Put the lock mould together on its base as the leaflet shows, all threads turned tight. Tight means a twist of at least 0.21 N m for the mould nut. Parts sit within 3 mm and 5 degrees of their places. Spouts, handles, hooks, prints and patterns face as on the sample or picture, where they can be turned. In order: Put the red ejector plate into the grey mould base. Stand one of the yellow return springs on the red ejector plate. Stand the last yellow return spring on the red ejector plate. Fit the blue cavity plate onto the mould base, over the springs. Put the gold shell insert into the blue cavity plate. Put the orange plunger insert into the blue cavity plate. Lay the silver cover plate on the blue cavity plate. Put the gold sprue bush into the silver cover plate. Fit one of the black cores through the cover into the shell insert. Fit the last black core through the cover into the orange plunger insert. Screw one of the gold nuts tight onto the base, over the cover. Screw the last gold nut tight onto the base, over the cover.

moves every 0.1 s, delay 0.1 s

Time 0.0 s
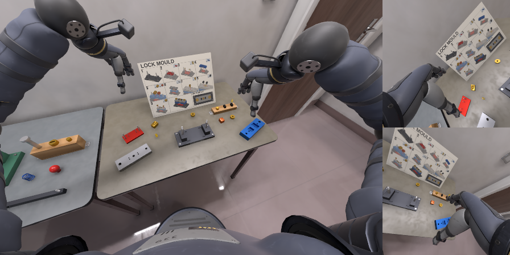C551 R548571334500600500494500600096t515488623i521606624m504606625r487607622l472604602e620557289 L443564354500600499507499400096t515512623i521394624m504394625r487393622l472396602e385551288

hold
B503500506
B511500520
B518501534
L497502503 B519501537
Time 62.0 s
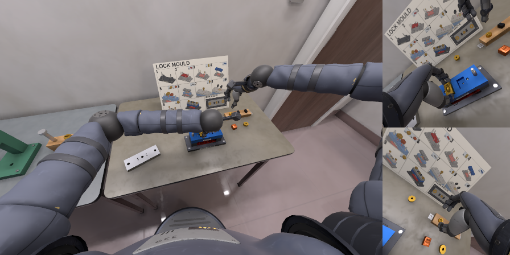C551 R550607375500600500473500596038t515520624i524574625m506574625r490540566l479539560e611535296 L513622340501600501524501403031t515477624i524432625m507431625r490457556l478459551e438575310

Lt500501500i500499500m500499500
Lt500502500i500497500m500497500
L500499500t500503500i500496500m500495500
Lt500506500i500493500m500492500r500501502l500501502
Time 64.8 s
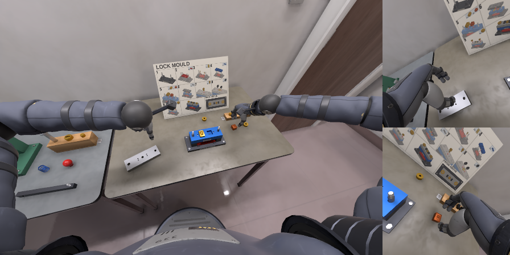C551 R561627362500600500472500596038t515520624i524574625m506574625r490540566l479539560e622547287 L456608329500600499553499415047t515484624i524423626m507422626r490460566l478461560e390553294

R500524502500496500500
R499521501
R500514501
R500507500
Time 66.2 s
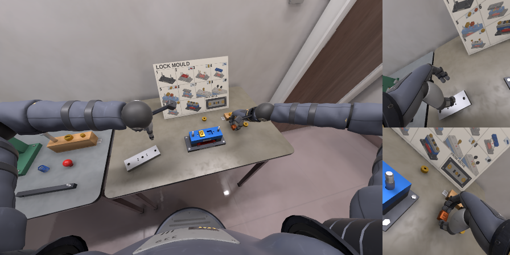C551 R561638363500600500468500595025t515527624i524567625m506566625r490540566l479539560e620552290 L456608329500600499553499415047t515484624i524423626m507422626r490460566l478461560e390553294

Ri500495500m500501500
Rt500505499i500499500m500497499
Rt501514497i499496499m500493498r500500498l500501498
Rt502522494i499493497m500490496r500500497l501500497
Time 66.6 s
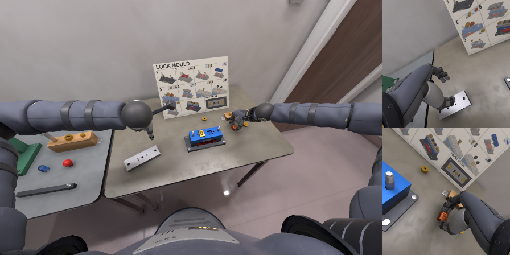C551 R561638363500600500468500595024t515525624i524564626m506565625r490540566l479539560e620552290 L456608329500600499553499415047t515484624i524423626m507422626r490460566l478461560e390553294

Rt502522493i499491497m499490496l501501497
R500497500t502522493i499490497m499489496r500500497l501501497
R500490500r500500497
R497479498501500500500l500500498
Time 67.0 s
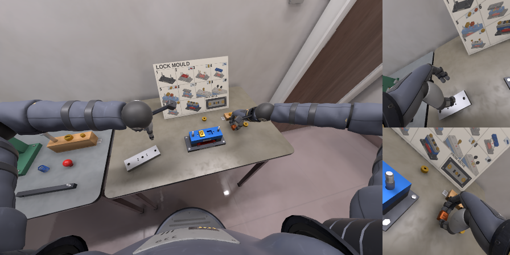C551 R561637362500600500468500595021t515529624i524564625m506564625r490540563l479540556e620551290 L456608329500600499553499415047t515484624i524423626m507422626r490460566l478461560e390553294

R491468495502501499500r500500497l500500498
R484462491502502498500e502484496
R476461487503502497500r500501497l500501498e497483501
R469464483504502497500e495486504
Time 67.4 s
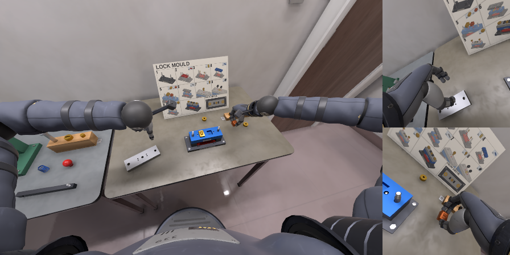C551 R557625361501600502469498595021t515528624i524564625m506564626r490540559l479540554e621547288 L456608329500600499553499415047t515484624i524423626m507422626r490460566l478461560e390553294

R465469481504502497500e490488510
R463475479504503497500r500501499l500501498e484487516
R460481477504503497500
R459489477504502497500
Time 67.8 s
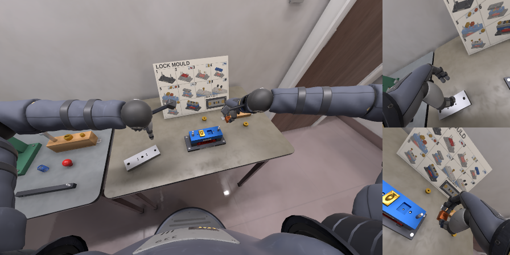C551 R543610353506599508473494596021t515528624i524564625m506564626r490541557l478541552e617540292 L456607329500600499553499415047t515484624i524423626m507422626r490460566l478461560e390552294

R459499478503502497500r499501499
R466510481503502498500e465501528
R477521487502502498500
R488523493501501499500
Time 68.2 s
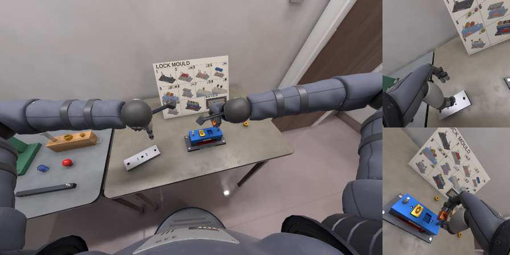C551 R526610343511598514476489596021t515528624i524564625m506564626r490542556l478542551e604539304 L456607329500600499553499415047t515484624i524423626m507422626r490460566l478461560e390552294

R496519497
R500512499
hold
hold
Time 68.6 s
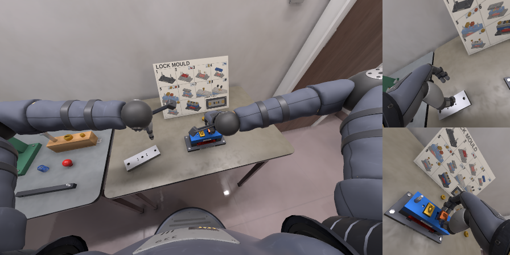C551 R523618341512598515477488597021t515528624i524564625m506564626r490542556l478542551e599544308 L456607329500600499553499415047t515484624i524423626m507422626r490460566l478461560e390553294

hold
hold
R500500500
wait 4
R500500500501499500500 Lt500508500i500492500m500492500
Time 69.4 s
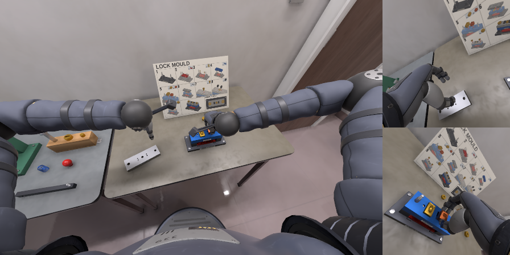C551 R523618342512598515477488597021t515528624i524564625m506564626r490542556l478542551e599544308 L456607329500600499553499415047t515484624i524423626m507422626r490460566l478461560e390553294

R499500501502498499500 Lt500512500i500488500m500488500
R499501500
R500503500
R499503499
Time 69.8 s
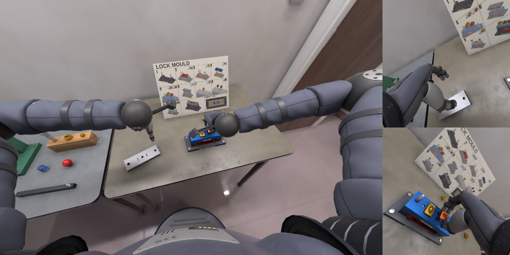C551 R523619342512598517475487596021t515528624i524564625m506564626r490542556l478542551e599544308 L456607329500600499553499415067t515494624i524412626m507412626r490460566l478461560e390553294

R498501497
R499500497498500502500
R501500500494500505500
R502501502491500507500e511498492
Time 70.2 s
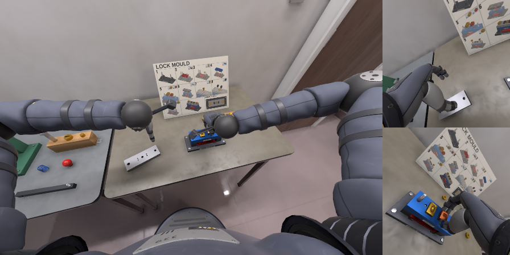C551 R522620341511598516475488596021t515529624i524564625m506564626r490542556l478542551e599545308 L456607329500600499553499415070t515496624i524411626m507411626r490460566l478461560e390553294

R503502503490500508500t502520494m500488495r500501500
R502503502492500506500
R501503501
R501503501
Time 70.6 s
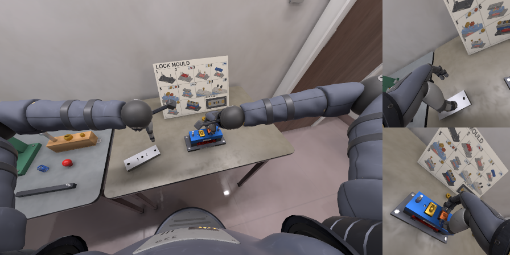C551 R523621342501600503476498597021t515529624i524564625m507564626r490543556l478542551e604545305 L456607329500600499553499415070t515496624i524411626m507411626r490460566l478461560e390552294

R501503501
hold
R500500500
hold
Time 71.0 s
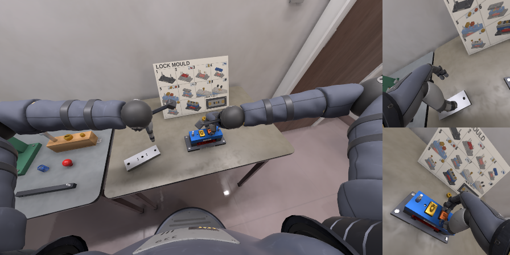C551 R523622342501600502476498597021t515528624i524564625m507564626r490543556l478542551e604546305 L456607329500600499553499415070t515496624i524411626m507411626r490460566l478461560e390552294

hold
R500501500t501511498i499495499m499494498 L497505496
Rt500499500i500499500m500499500 L493511492
Rt500498500i500501500m500501500 L487521486e488507489
Rt500497500i500503500m500503500 L482529480
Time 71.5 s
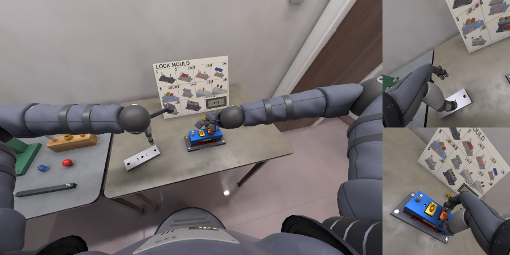C551 R523622343501600502476498597023t515527624i524565626m507565626r490543556l478542551e604546305 L454611327500600500553500415070t515496624i524411626m507411626r490460566l478461560e389554292

R500500499t500497500i500504500m500504500 L480532477
R500498499t500493500i500506500m500507499r500499502l500499501 L481531477
R500494500t500493500r500500504l501497503 L485523483
R501488501t500497500r500499504l500499504 L491515490
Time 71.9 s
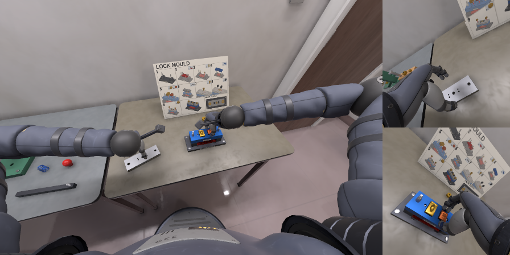C551 R523621342501600502476498597033t515522624i524571626m507571625r490542557l478541551e604546305 L446624317500600499553499415070t515496624i524411626m507411626r490460566l478461560e381560285

R505480505m500501500l500499503 L496507495
R511475510r500497504l501499506e509483490
R521477520r500498504
R529482528499500501500r500499505
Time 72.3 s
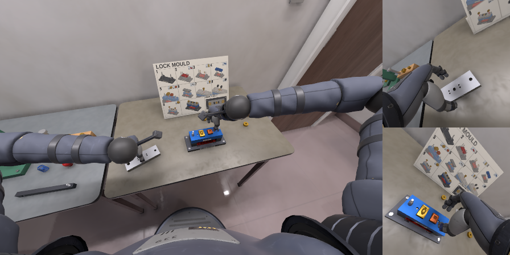C551 R527612346501600502476498597037t515521624i524572626m507573625r490540562l479539557e607541302 L444627315500600499553499415070t515496624i524411626m507411626r490460566l478461560e379562282

R534488533r500500502
R536492534r500500502
R536496534499501500500e510499490
R535497534e505497494
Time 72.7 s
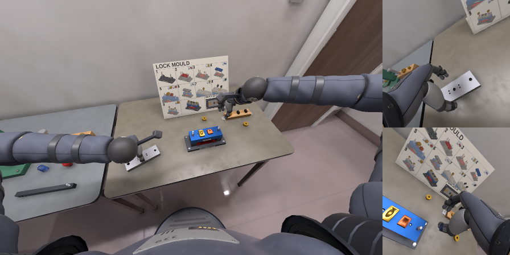C551 R541607360500600501476499597037t515521624i524572626m507573625r490540566l479539559e614539295 L444627315500600499553499415070t515496624i524411626m507411626r490460566l478461560e379562282

R533498533
R531501529
R523501521
R513500513
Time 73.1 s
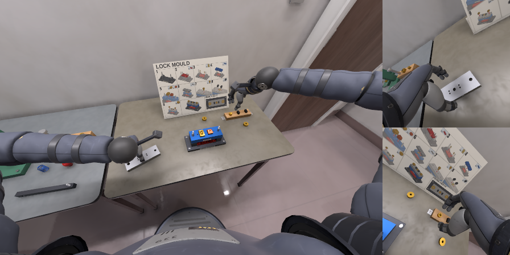C551 R556607373500600500477500597037t515521624i524572626m507573625r490540566l479539559e616539293 L444627315500600499553499415070t515496624i524411626m507411626r490460566l478461560e379562282

R505500506 L500500500501500500500
hold
R500500500
hold
L500501500
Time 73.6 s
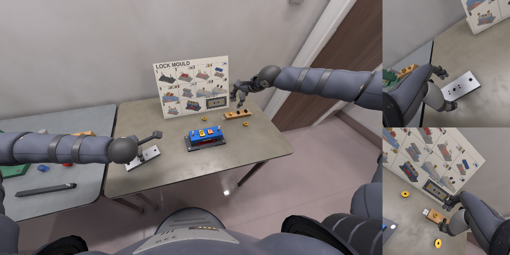C551 R558607376500600500477500597037t515521624i524572626m507573625r490540566l479539559e616540293 L444627316500600500553500415070t515496624i524411626m507411626r490460566l478461560e379562282

L499507501e501500501
L499513501
L499519502
L499522501
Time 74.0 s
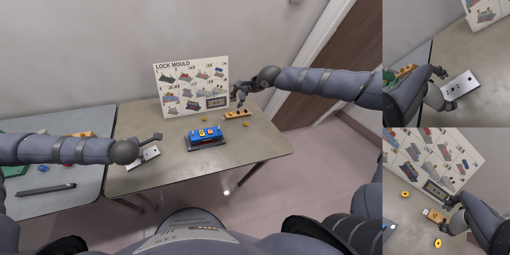C551 R558607376500600500477500597037t515521624i524572626m507573625r490540566l479539559e616540293 L444631316500600500553500415070t515496624i524411626m507411626r490460566l478461560e380563282

L499520501
L499515500
L500508500
hold
